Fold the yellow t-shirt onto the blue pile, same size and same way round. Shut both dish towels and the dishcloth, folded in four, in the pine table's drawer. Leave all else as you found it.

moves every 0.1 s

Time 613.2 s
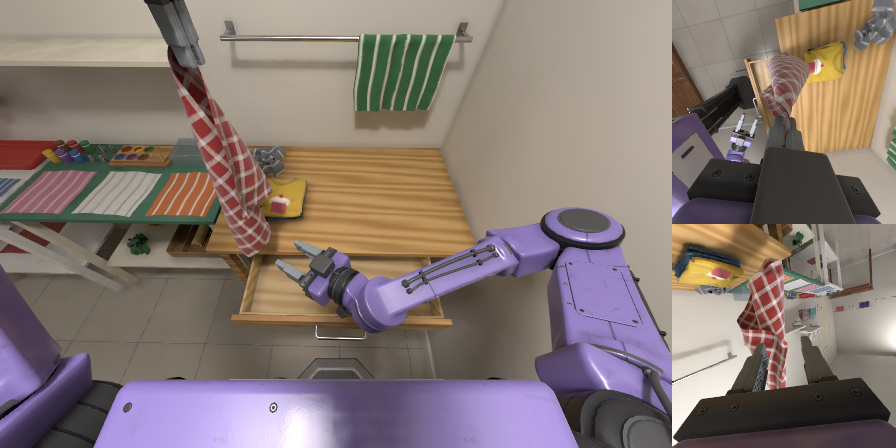C555 R477612309420524556443500418047e600582299 L447539353500600500538500593006e424518280 E500554

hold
R500500500
hold
hold
hold
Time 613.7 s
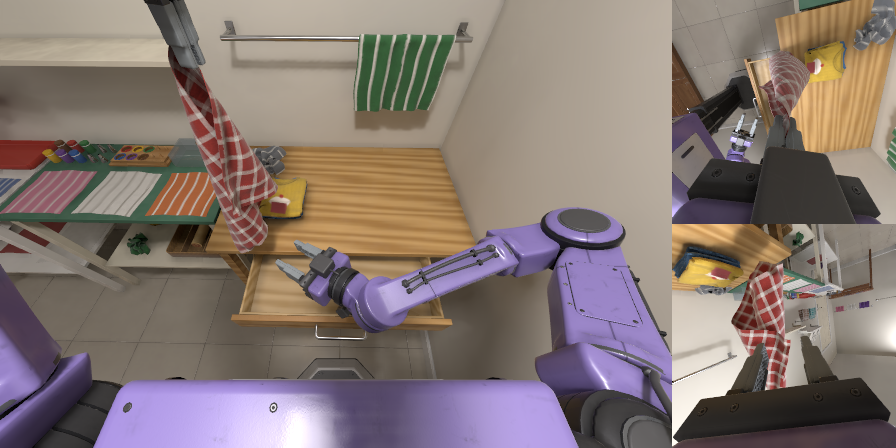C555 R477613309420524556443500418047e600582299 L447539353500600500538500593006e424518280 E500554

hold
hold
hold
hold
hold
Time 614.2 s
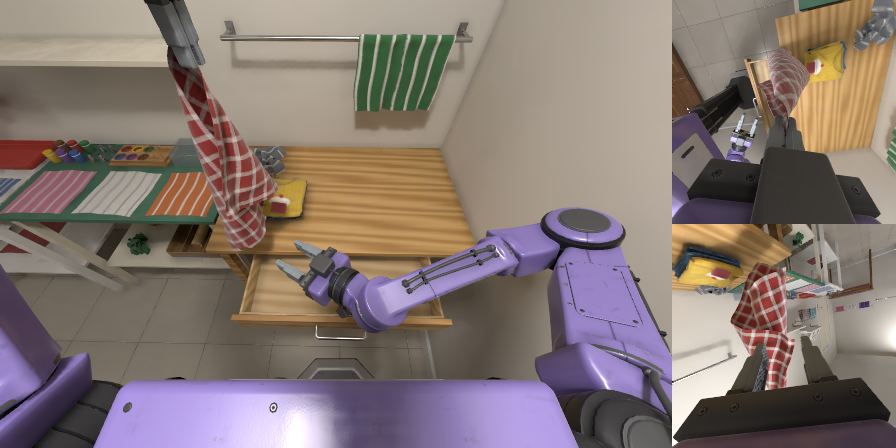C555 R477613309420524556443500418047e600582299 L447539353500600500538500593006e424518280 E500554

hold
hold
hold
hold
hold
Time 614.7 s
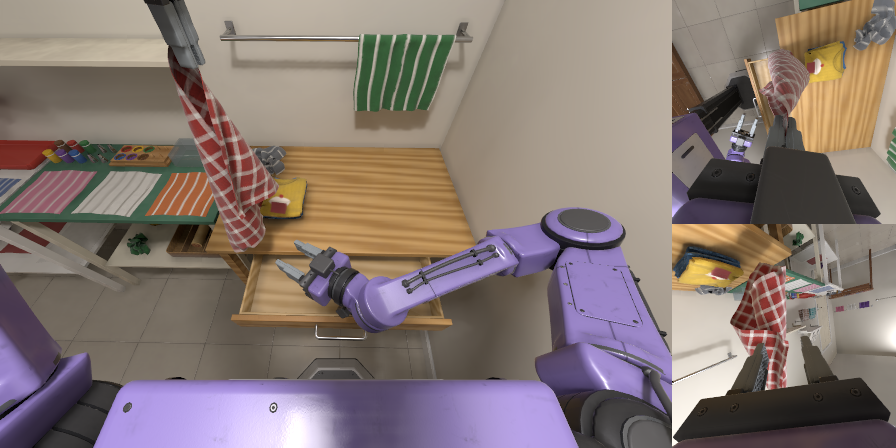C555 R477613309420524556443500418047e600582299 L447539353500600500538500593006e424518280 E500554

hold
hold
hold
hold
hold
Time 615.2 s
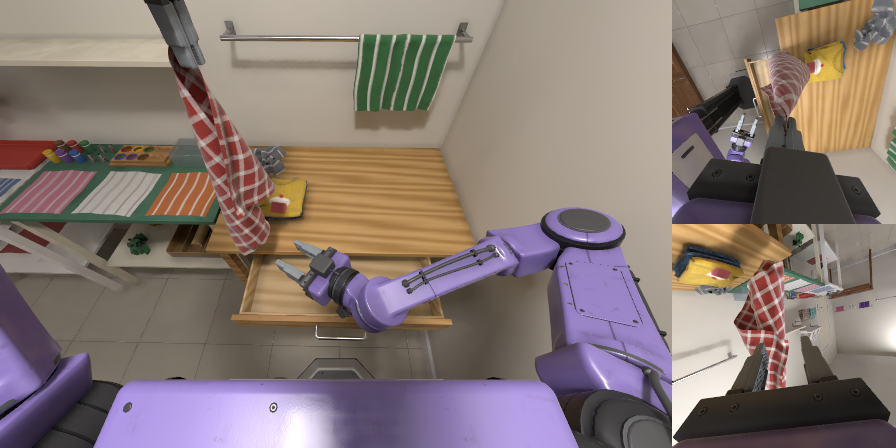C555 R477613309420524556443500418047e600582299 L447539353500600500538500593006e424518280 E500554

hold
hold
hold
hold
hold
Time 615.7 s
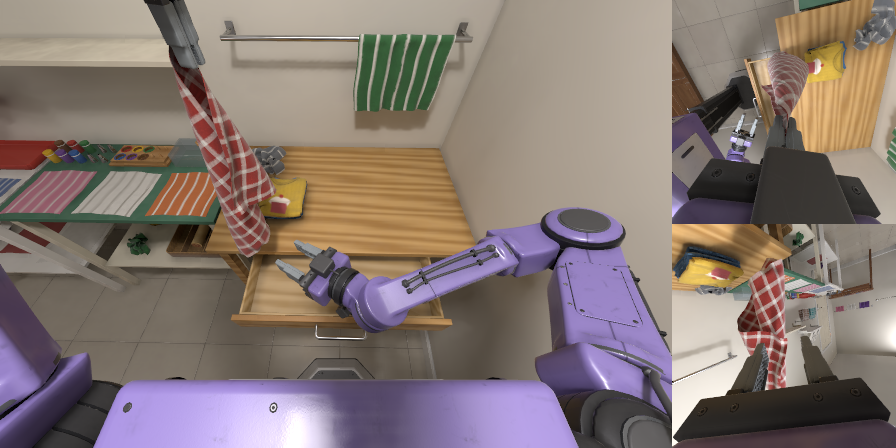C555 R477613309420524556443500418047e600582299 L447539353500600500538500593006e424518280 E500554

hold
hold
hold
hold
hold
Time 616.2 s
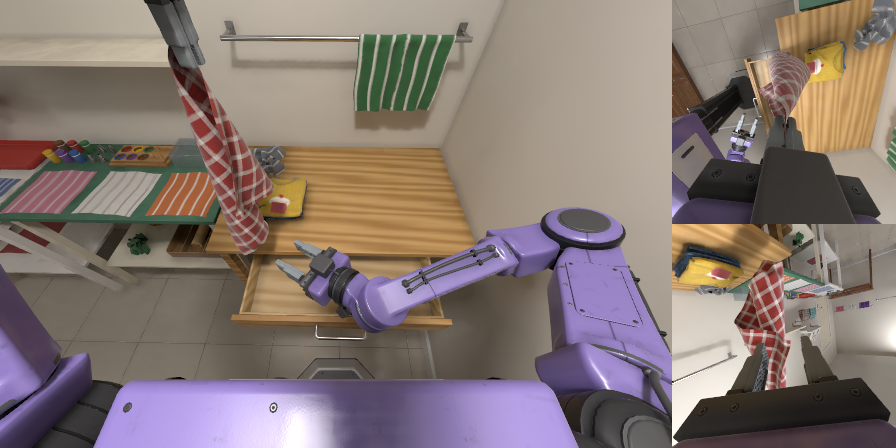C555 R477613309420524556443500418047e600582299 L447539353500600500538500593006e424518280 E500554

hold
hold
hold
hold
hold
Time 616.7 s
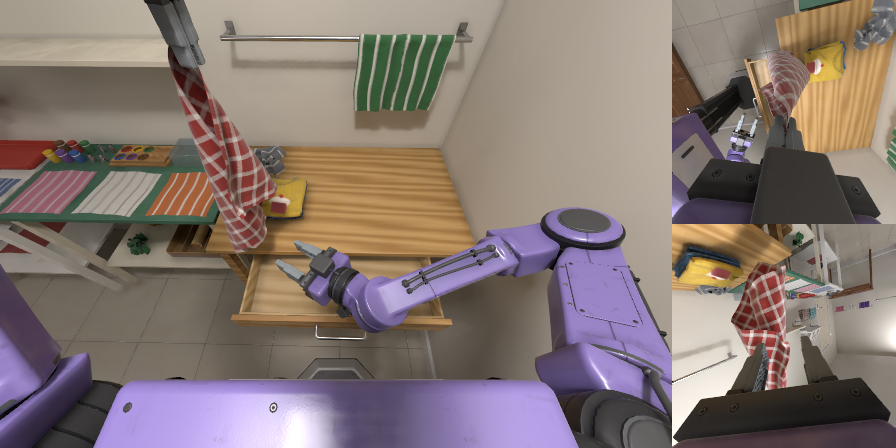C555 R477613309420524556443500418047e600582299 L447539353500600500538500593006e424518280 E500554

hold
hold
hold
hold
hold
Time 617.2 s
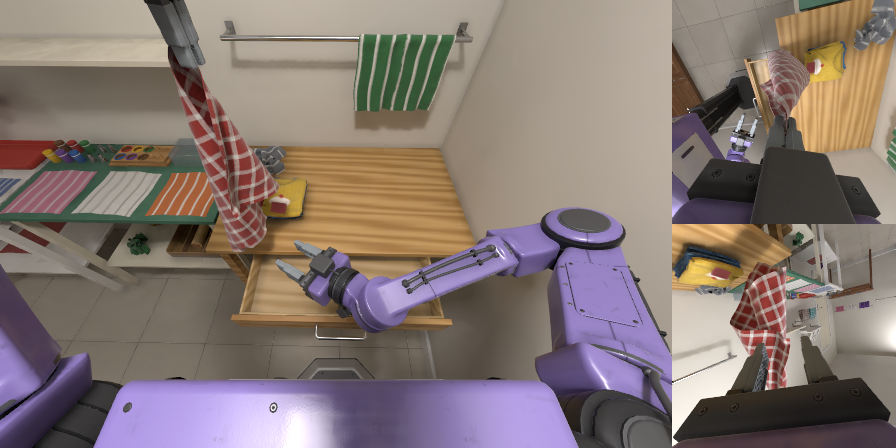C555 R477613309420524556443500418047e600582299 L447539353500600500538500593006e424518280 E500554

R496497503500503500500
R490495506499505500503
R483491509499509499500
R479489511499512499504
R476487512499514499500
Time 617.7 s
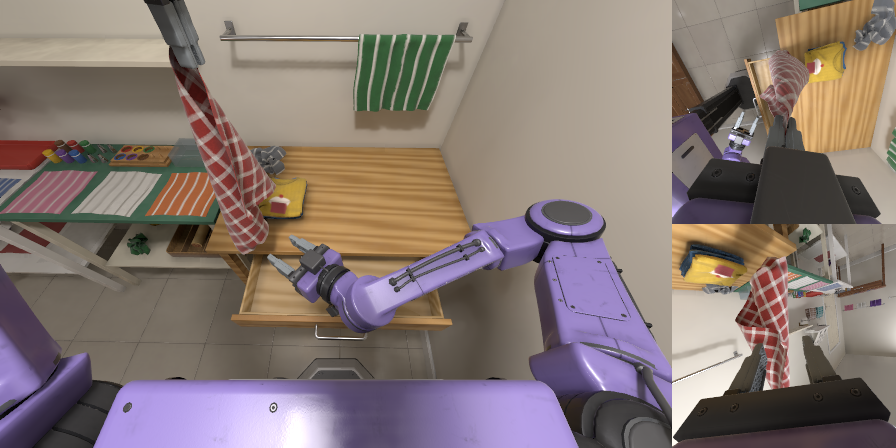C555 R472610312425525562436500423051e592581303 L447539353500600500538500593006e424518280 E500554

R476486513499514499500
R476486513499514499500e452492513
R476486513499514499503e452491510
R476486513499515499500e450492507
R476486513499515499500
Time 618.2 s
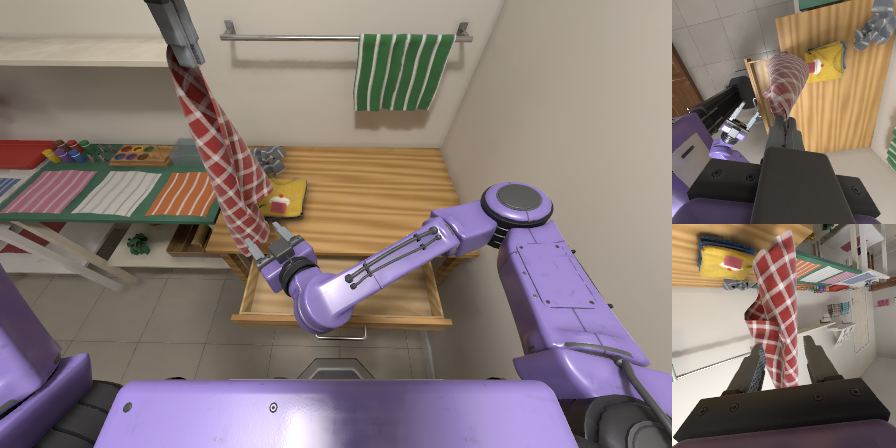C555 R462605317439526575422500437054e572577309 L447538353500600500538500593006e424518280 E500554

R476486513499515499500
R476487512500514499503
R480488510500512500500
R485491507500509500500
R492494504
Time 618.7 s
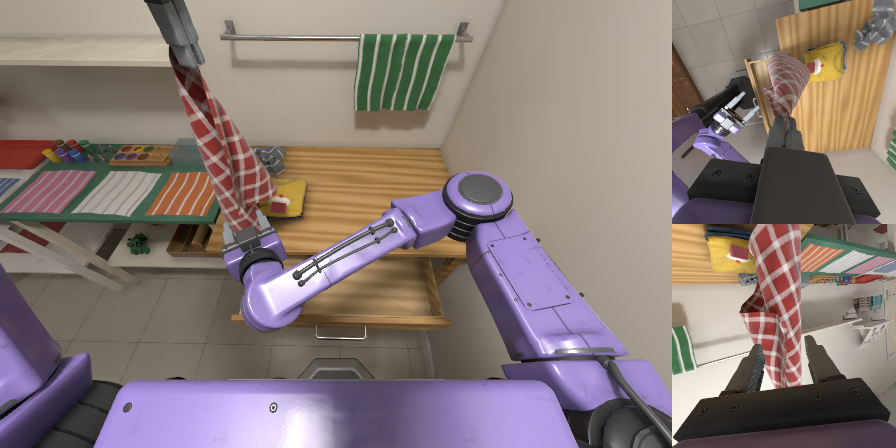C555 R454600322455527585412500453057e555572308 L447539353500600500538500593006e424518280 E500554

hold
hold
hold
hold
hold
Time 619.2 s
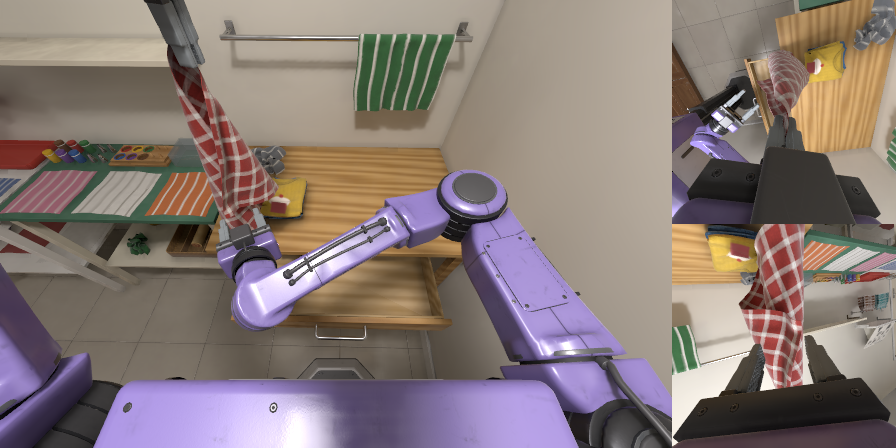C555 R453599323456527586411500454057e553571308 L447538353500600500538500593006e424518280 E500554

R500500500
hold
hold
hold
hold
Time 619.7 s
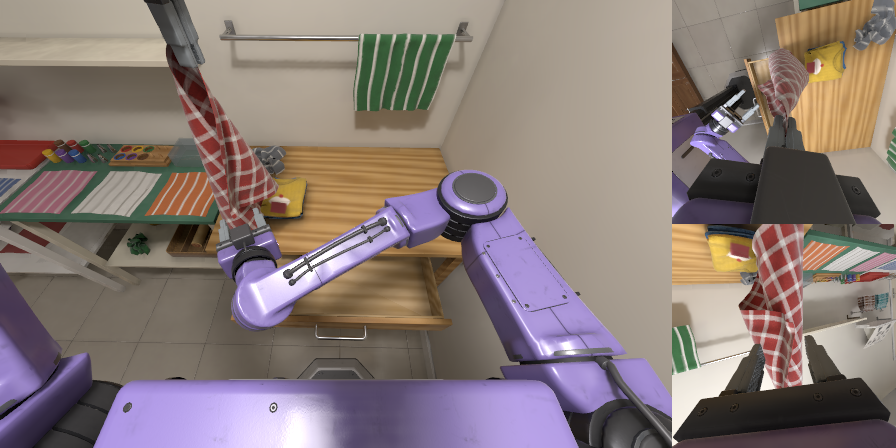C555 R453599323456527586411500454057e553571308 L446538353500600500538500593006e424518280 E500554

hold
hold
hold
hold
hold
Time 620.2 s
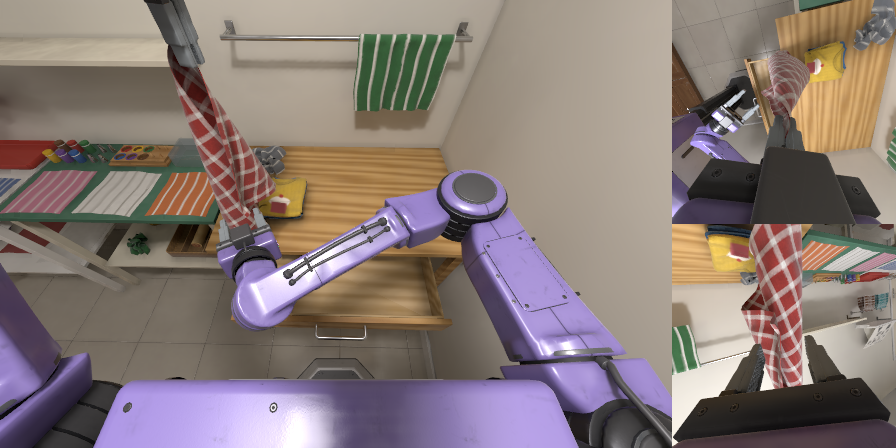C555 R453599323456527586411500454057e553571308 L447538353500600500538500593006e424518280 E500554

hold
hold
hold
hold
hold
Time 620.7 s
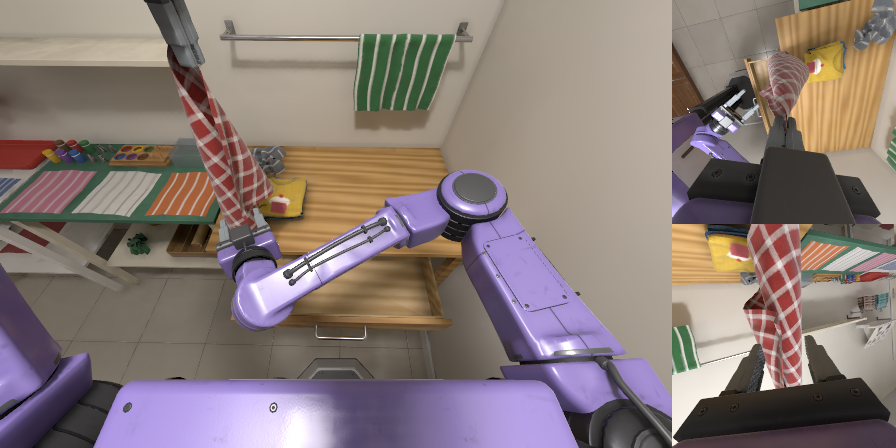C555 R453599323456527586411500454057e553571308 L447538353500600500538500593006e424518280 E500554

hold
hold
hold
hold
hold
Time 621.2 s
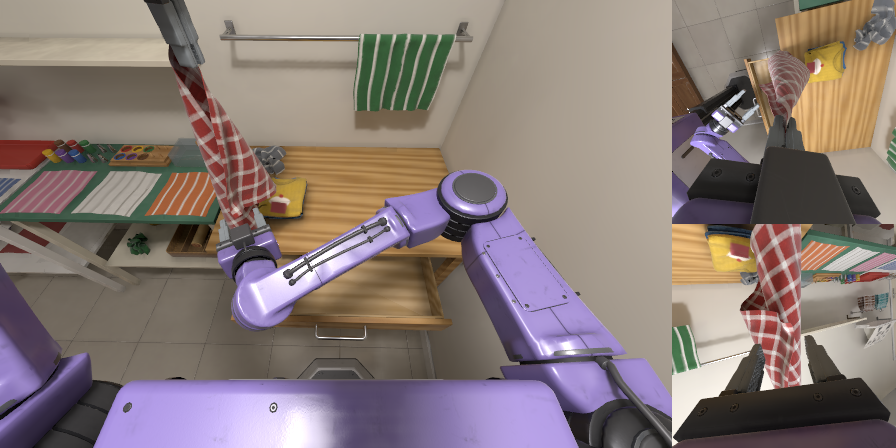C555 R453599323456527586411500454057e553571308 L447538353500600500538500593006e424518280 E500554

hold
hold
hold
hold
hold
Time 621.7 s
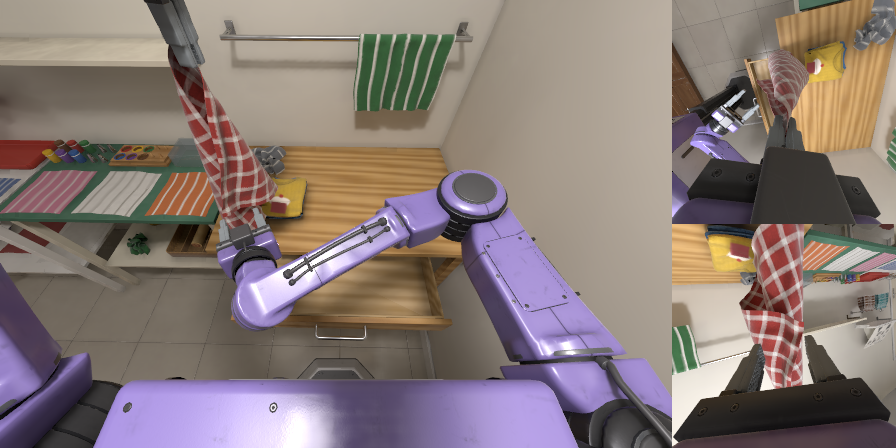C555 R453599323456527586411500454057e553571308 L447538353500600500538500593006e424518280 E500554

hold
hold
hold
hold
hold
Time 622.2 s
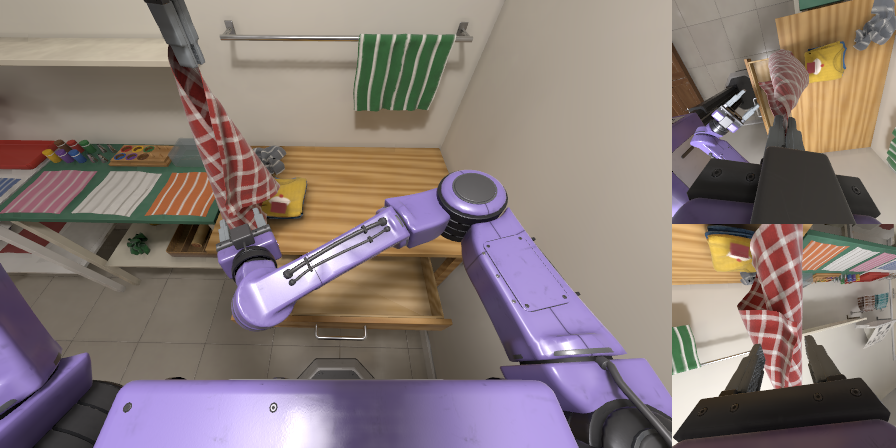C555 R453599323456527586411500454057e553571308 L447538353500600500538500593006e424518280 E500554

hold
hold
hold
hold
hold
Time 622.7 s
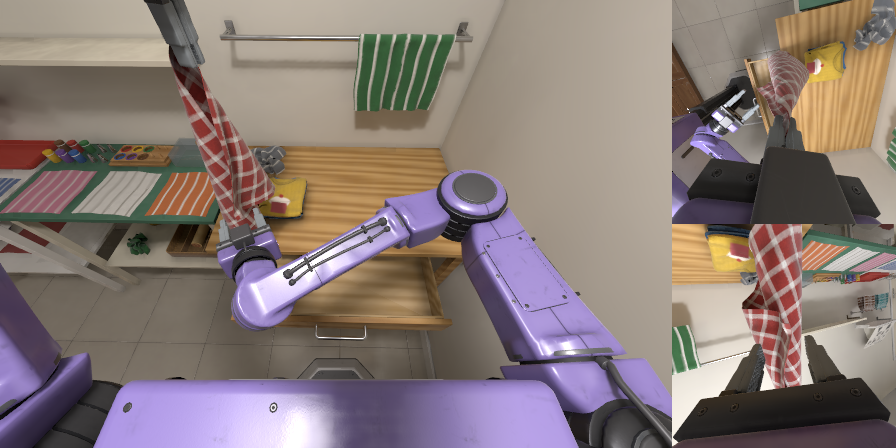C555 R453599323456527586411500454057e553571308 L447538353500600500538500593006e424518280 E500554

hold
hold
R498501503
R496502507500500500497
R493504513
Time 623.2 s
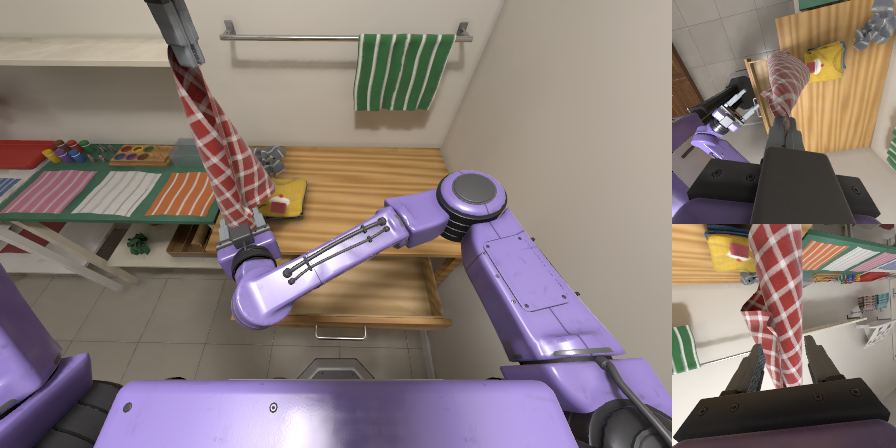C555 R452599323456527586411500454054e553572308 L447538353500600500538500593006e424518280 E500554

R490505517e497510499
R488506519e495512499
R488506520500500500500e496513499
R488506520e496512499
R490505519500500500497e497512499
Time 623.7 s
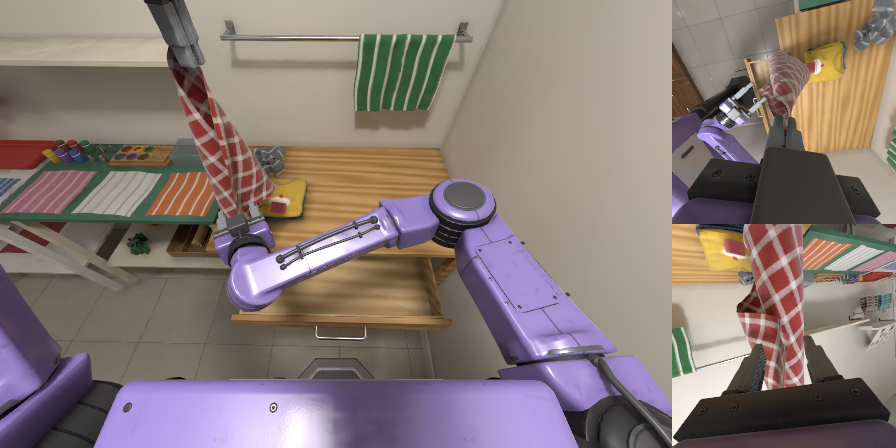C555 R448602331456528586411500455054e551576308 L447539353500600500538500593006e424518280 E500554

R491505516e497509499
R493504512
R495502507
hold
hold
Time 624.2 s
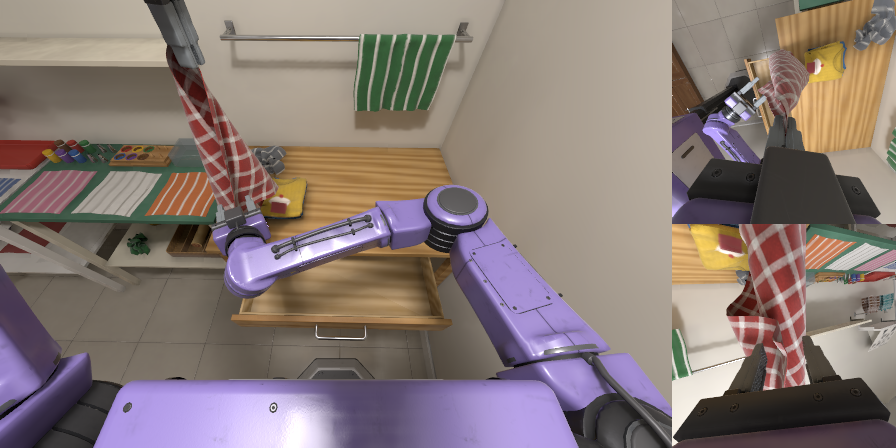C555 R445603336457528586411500455051e550579307 L447539353500600500538500593006e424518280 E500554

hold
hold
hold
R500500500500500500488
hold
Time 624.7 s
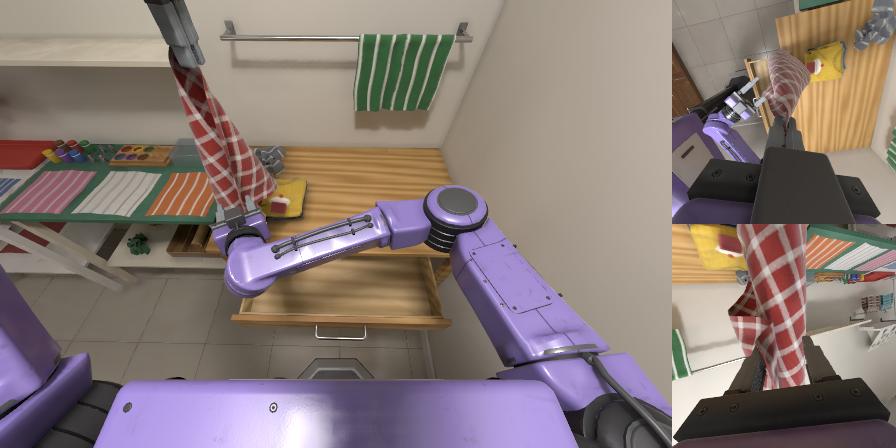C555 R445603336456528586411500455051e550579307 L447539353500600500538500593006e424518280 E500554

hold
hold
R501500500500500500487
hold
R500500500500500500487
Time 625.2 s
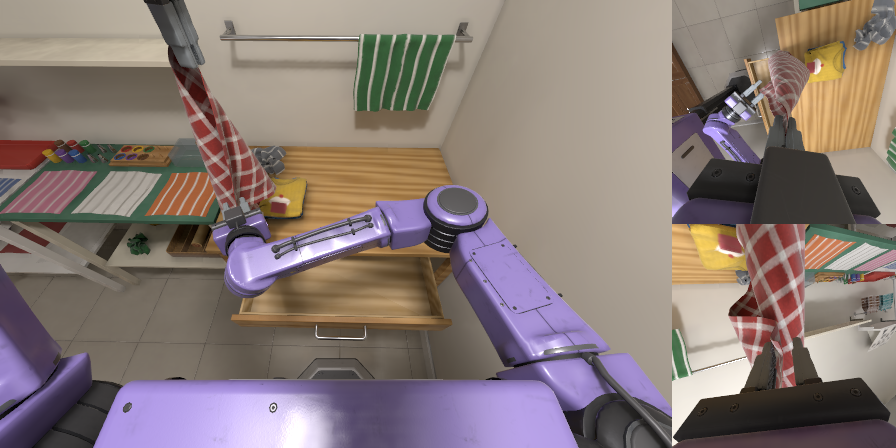C555 R445603336456528586411500455026e550579307 L447539353500600500538500593006e424518280 E500554

hold
R500500500500500500487
hold
hold
hold
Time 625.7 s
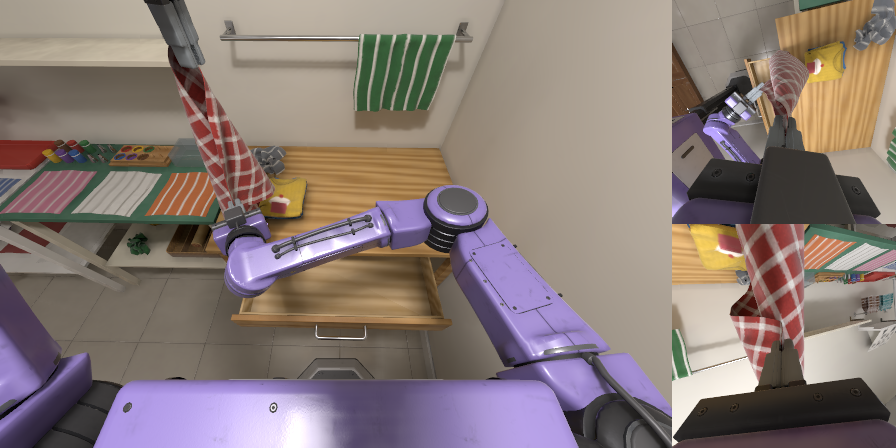C555 R445603336456528586411500455004e550579307 L447539353500600500538500593006e424518280 E500554

hold
hold
hold
hold
hold
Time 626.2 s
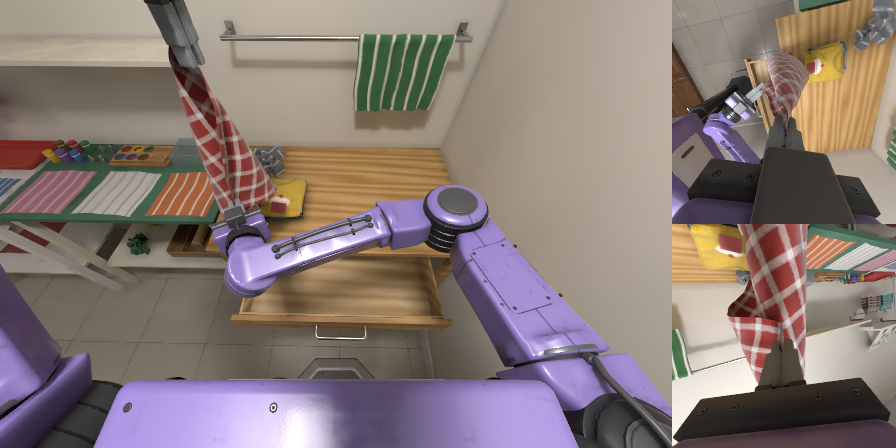C555 R445603336456528586411500455004e550579307 L447539353500600500538500593006e424518280 E500554

hold
hold
hold
R500500499500497500500 L500500499500499500500
R500501499500493501500 L500500499500499499500
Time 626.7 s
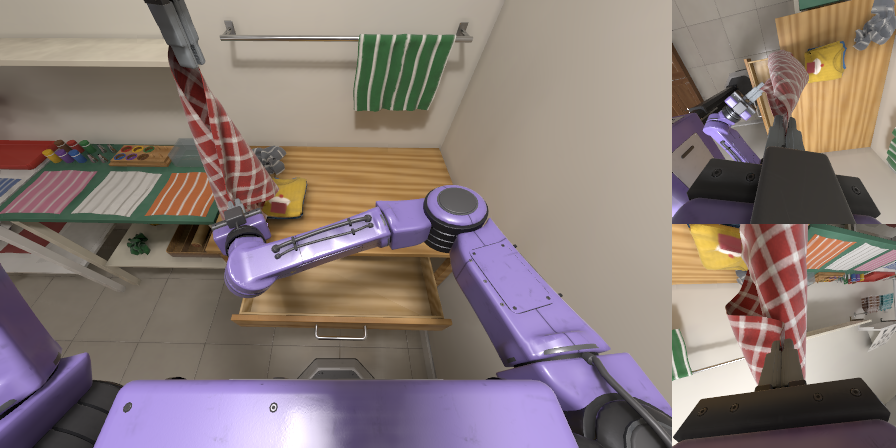C555 R445603336456528585411500454004e550579307 L447539353500600500537500593006e424518280 E500554

R502502499501488501500 L501500498500498498500
R505502499501484502500 L502501498500497497500
R508502499502482502500 L502502497500497497500
R511503499501481502500e543514500 L502504497500497497500
R512503498501480502500e545514498 L502504496500497496500
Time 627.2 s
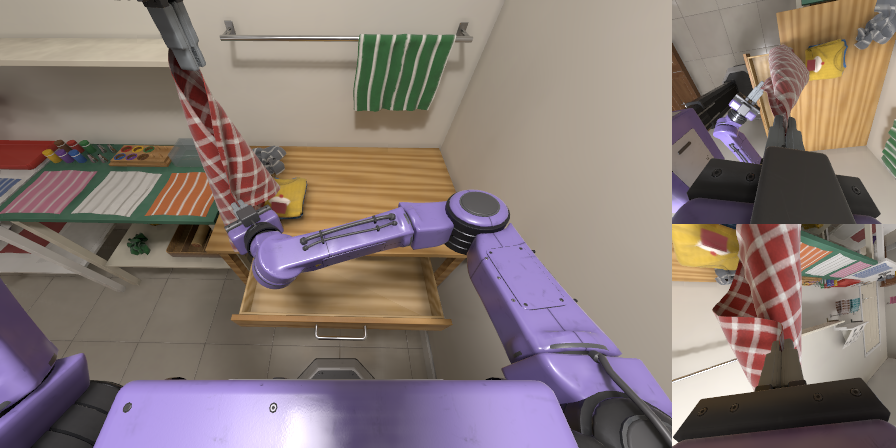C555 R447604336439525575422499437004e562583308 L447539352504600500534499594006e421518279 E500554

R514503498501480501500e546514495 L502505496499497496500
R516502498502480502500e546511493 L503505495499497496500
R519502498502481502500e545505492 L503506495499497497500
R521503498502481502500e544504490 L504507495500497497500
R523502498501481502500 L504507495500497497500
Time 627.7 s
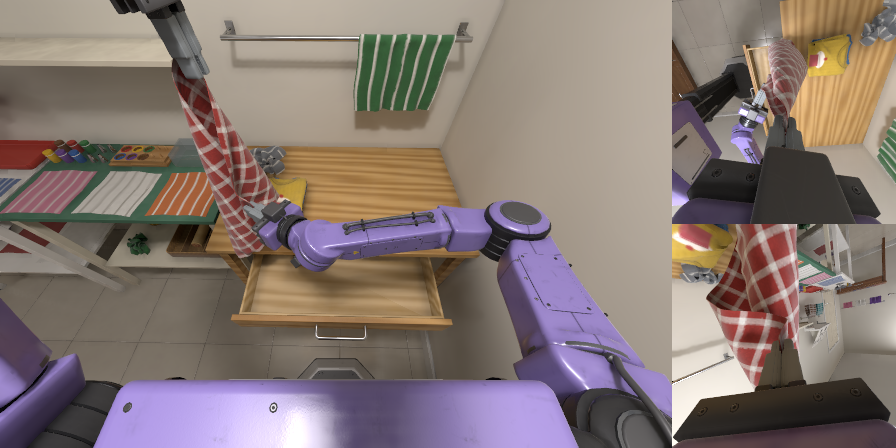C555 R453605335421523556442499419004e581587306 L448542350509600499530498595006e418518277 E500554

R523501499501480502500 L504507495500497496500
R524501499501480502500 L504507495500496496500
R526501499501480501500 L504508495500496496500
R527501498501480501500 L504508495500496496500
R529502498501481500500 L506509494499496494500
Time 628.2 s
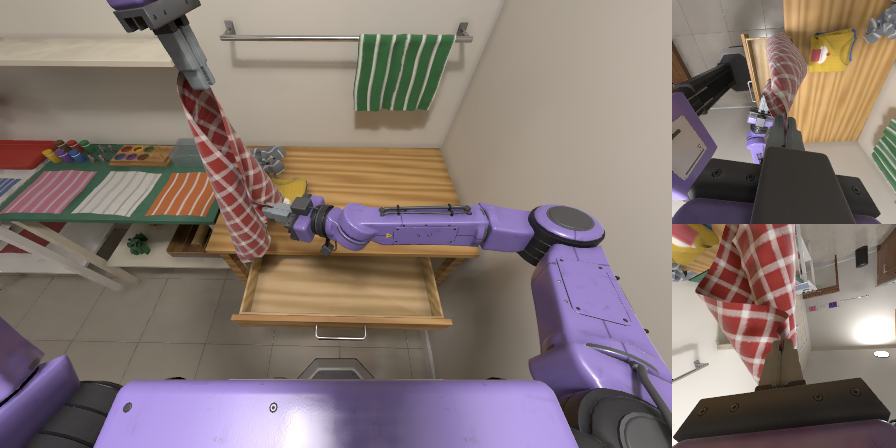C555 R463606334408520533466500406004e596583301 L450545348514599500525496597006e413518274 E500554

R532502499500481498500 L508509494498494492500
R538502500500481496500 L511511493498493489500
R543502501499481495500 L513513493497492488500
R547502501499481495500 L515514492497492487500
R548502501499481494500 L517514492497491487500e481509495
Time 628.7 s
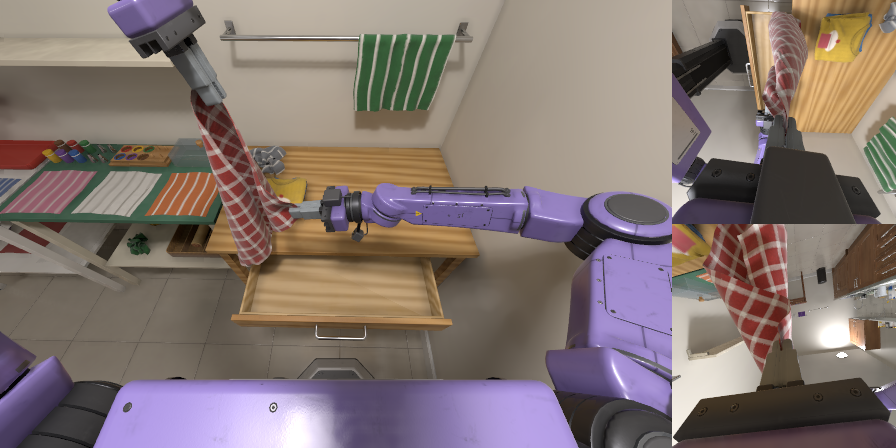C555 R479607334403524508492500400002e605570296 L454550346527596499515497599006e408520272 E500554

R547502501500483493500 L517512493498492488500e481510495
R544502501500486491500 L517511494498493489500
R540501502500492487500 L515510495498495490500
R538499502500497484500e505459485 L514510496499496490500
R536495503501501481500e503454482 L514509496499497491500
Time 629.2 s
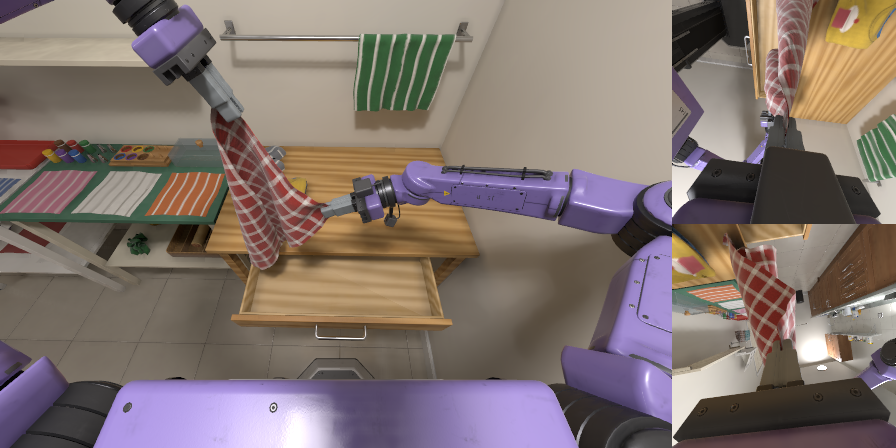C555 R496607334407536492508500400002e610559291 L461555344542591500506498600006e401523270 E500554

R535492503501503480500e501453480 L514509496499498491500
R534489503501503480500e499454479 L514508496499498492500
R534487504501503480500e496455478 L514508497499498492500
R533485504501503480500e494457478 L514508498499498492500
R533484504501504480500 L514508498499498491500
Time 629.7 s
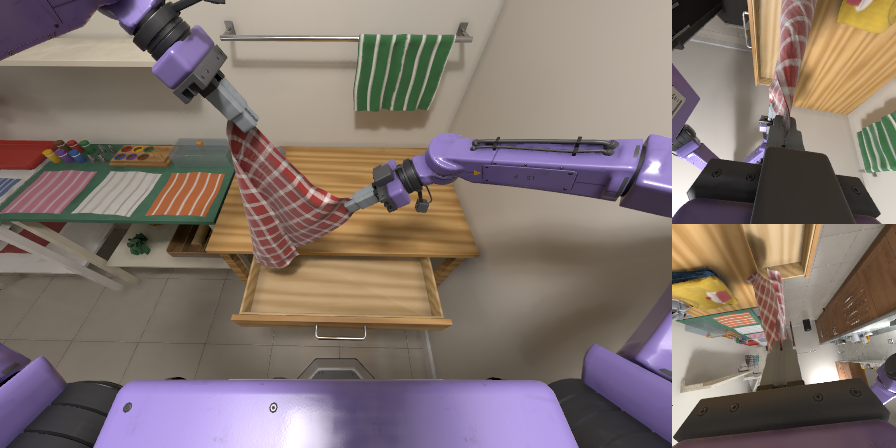C555 R510603335419559496505499400002e610541282 L467558342552585500502499600006e398526270 E500554

R532483503501504480500 L514507498499498491500
R533483503502503480500 L514507497499498492500
R533483503501502480500 L514507497499499492500
R533483504501502479500 L514508497499499493500
R533483504500501479500 L515508497500500493500
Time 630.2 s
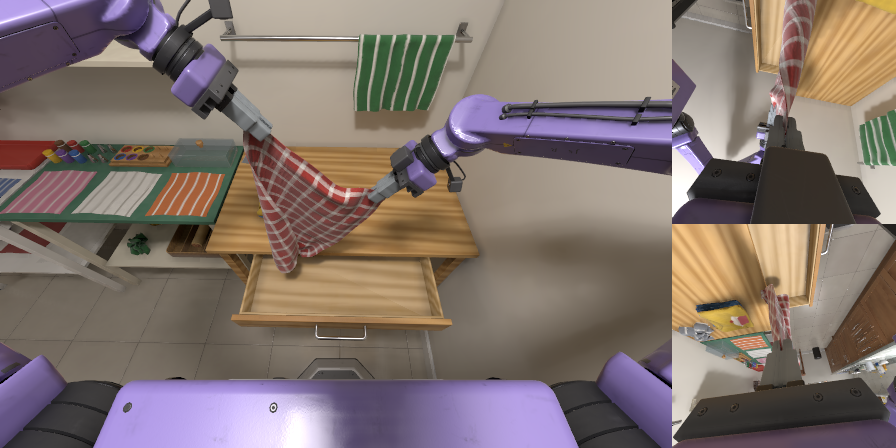C555 R524597336438578499501500400002e606527274 L472562342562579500500500600006e395529270 E500554

R533482504501501479500 L515508497500500493500
R533480504500500480500 L514507497500500493500
R533479503501500480500 L514507497500500493500
R532478503500500480500 L515507497500499494500
R532478503500500479500 L515508497500500494500
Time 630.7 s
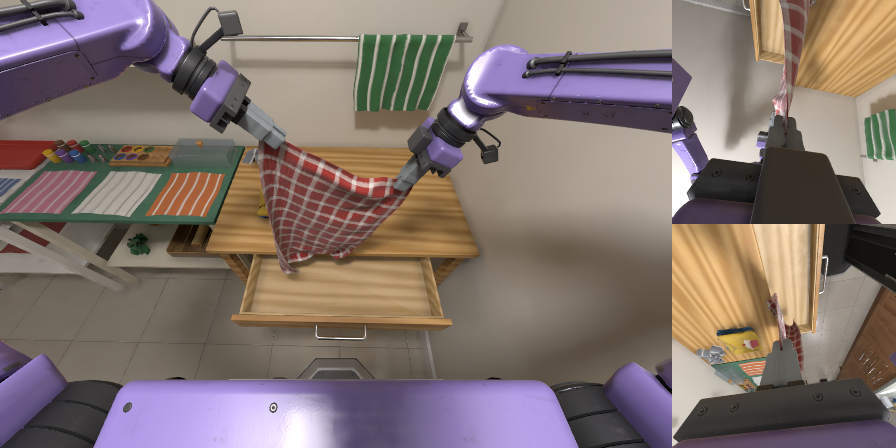C555 R537589337461592500500500400002e600518267 L478565340569573500500500600006e394531271 E500554

R531477504500500479500 L516508497500500494500e497509505
R531476504501500480500 L515508498500500494500
R531475504501500480500 L516508498500500493500
R530474503501500480500 L515507498500500493500
R525477503500500483500 L513506498
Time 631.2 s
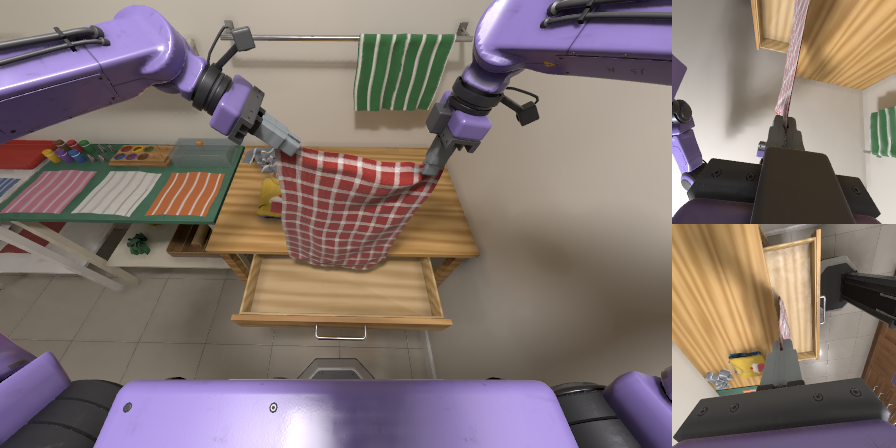C555 R550579338488599500500500400002e592512263 L485568339575566500500500600006e393534273 E500554

R519482502500501487500 L510504498500500496500
R511489502500501492500
hold
R502498501500500498500
L500500500
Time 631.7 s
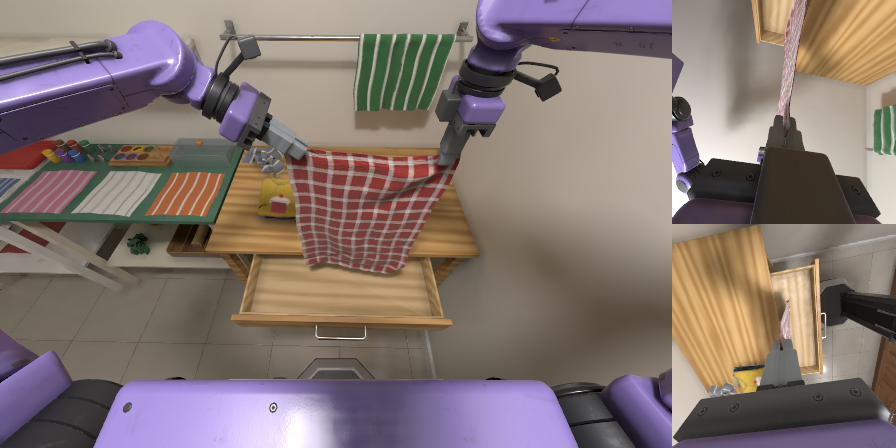C555 R554575339500600500500500400002e588510262 L488569339577564500500500600006e393535274 E500554

L500500500
hold
hold
hold
hold
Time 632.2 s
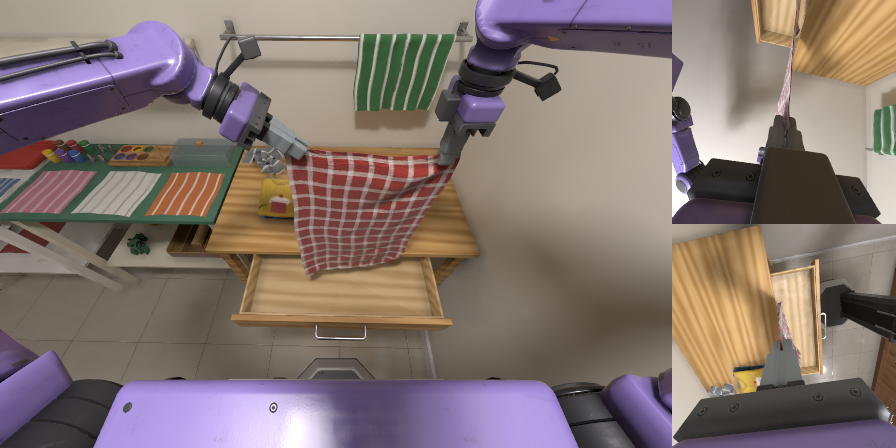C555 R554575339500600500500500400002e587510263 L488569339577563500500500600006e393535274 E500554

hold
hold
hold
hold
hold
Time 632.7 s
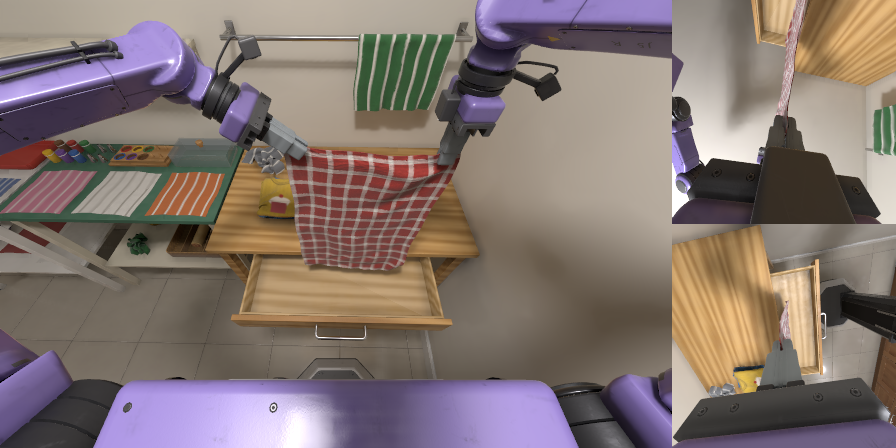C555 R554575339500600500500500400002e587510263 L488569339577564500500500600006e393535274 E500554

hold
hold
hold
hold
hold
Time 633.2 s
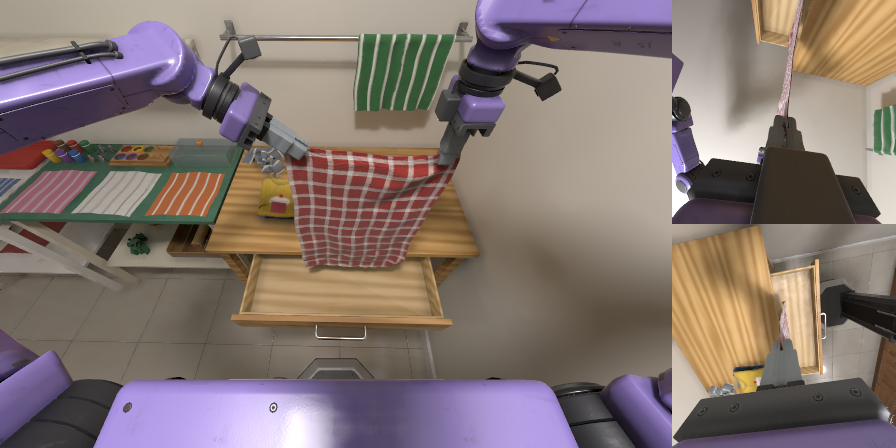C555 R554575339500600500500500400002e587510263 L488569339577564500500500600006e393535274 E500554

hold
hold
hold
hold
hold
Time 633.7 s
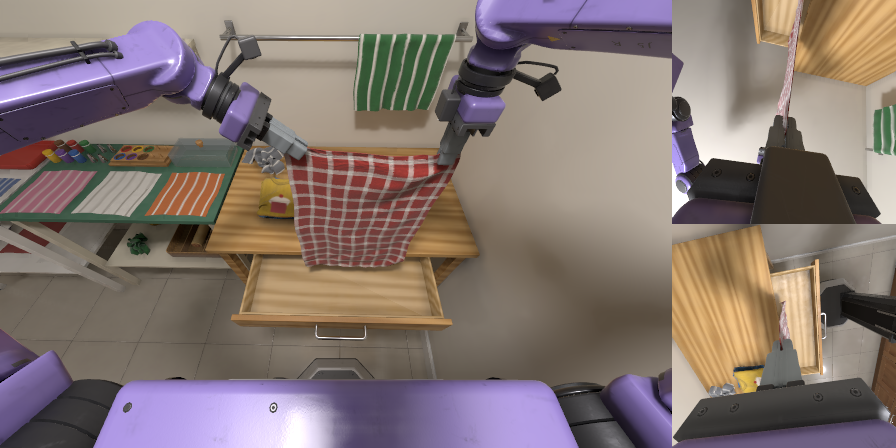C555 R554575339500600500500500400002e587510263 L488569339577564500500500600006e393535274 E500554

R501510500 L499510500
R502521500 L498522501
R503535502 L497536503500500499500
R503542505 L497543505
R503542508502500499500 L497544508501500499500
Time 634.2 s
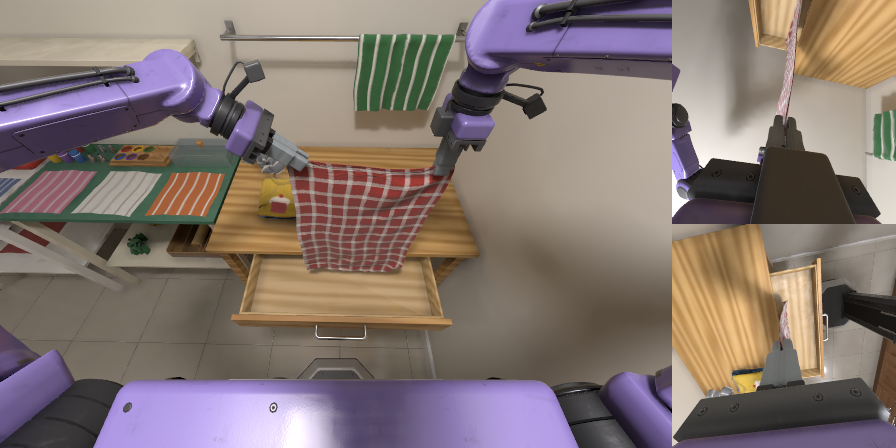C555 R555583340500600500500500400002e588511265 L487578340578563500500500600006e391538275 E500554

R502537513504500499500 L498538512504499499500e496517510
R502530522509500499500 L498530521508499499500
R502523532513500500500 L498523530513499500500
R502518544516500500500 L498517542516500500500
R502515554518500500500 L499515551518500500500
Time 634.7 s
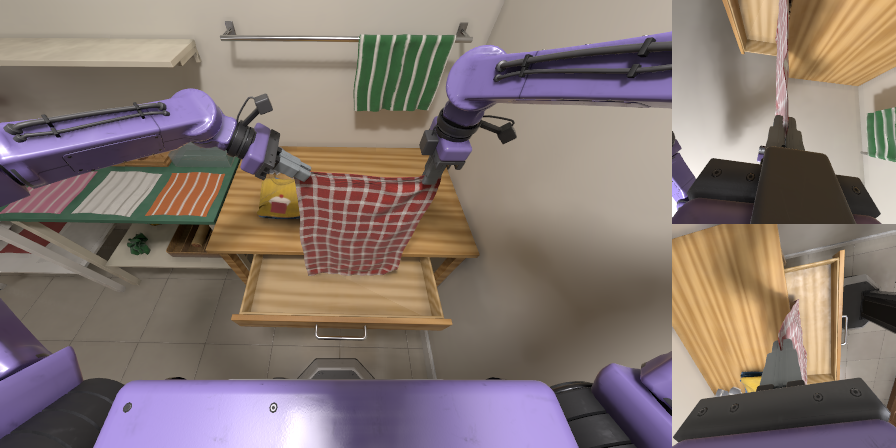C555 R555596349500599511500511401002e588514271 L487591349578562507500489599006e392544281 E500554

R501513558519500499500 L499514555518500500500
R501513558519500499500 L499514555519499500500
R500513554519500499500 L498514551519499500500
R501514550519500499500 L498515547519499500500e510521518
R501513547519500499500 L498514544518499500500e509523517
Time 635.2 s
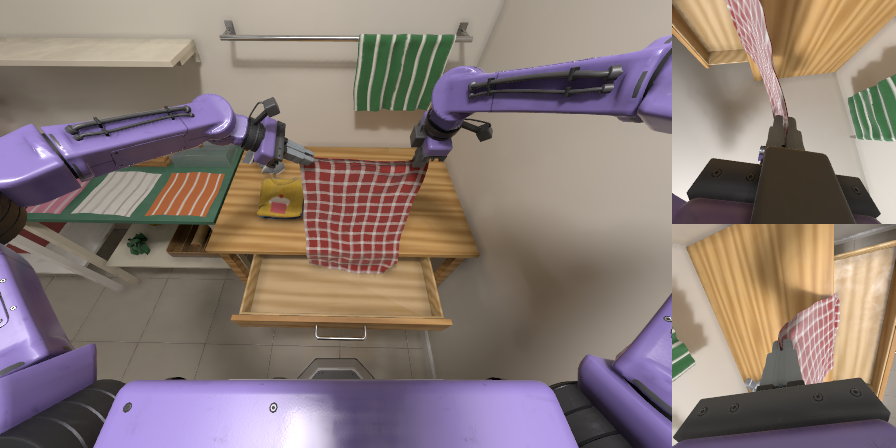C555 R555602371500594534500534406002e584519280 L487597369579558521501465594006e397550289 E500554

R501513546519500500500 L498514544518499500500e510523516
R501511547519500500500 L499512544518499500500e511524516
R501508548518500500500 L498511546518499500500
R501506549517500499500 L499508547517499501500
R501504550516500499500 L498506548516499500500
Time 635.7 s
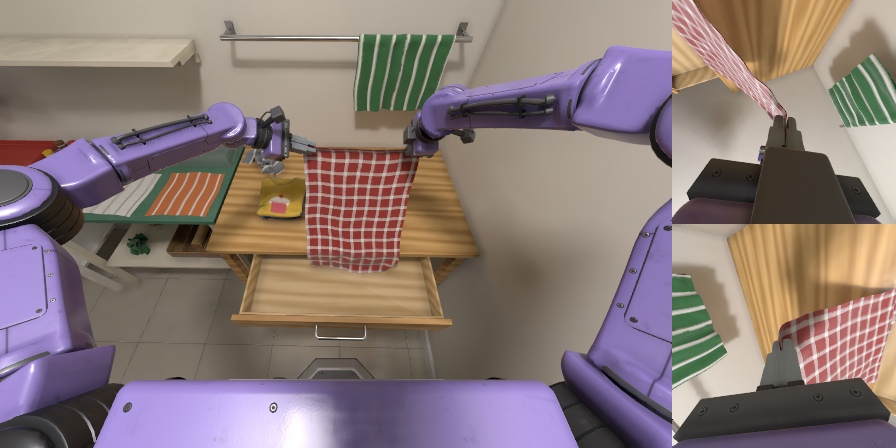C555 R555606390500583556500556417002e578524288 L487602387579551534501444583006e403560296 E500554

R501502551515500499500 L498503549515499500500
R501501551514500500500 L498502549514499500500
R501499544512500500500 L498501543511499500500
R501499534510500500500 L498500534509499500500
R501498521 L498499521
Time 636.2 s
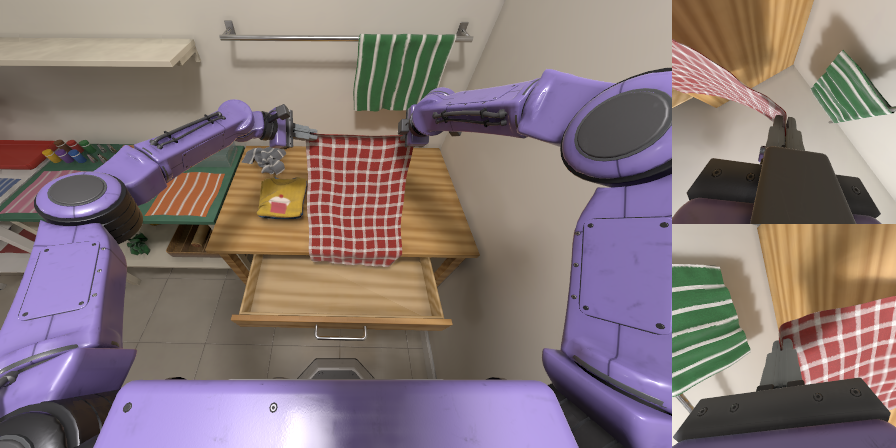C555 R555607409499572569500569428002e572533296 L487604405579545542501430572006e414569303 E500554

hold
hold
R501498500501501499500
hold
hold
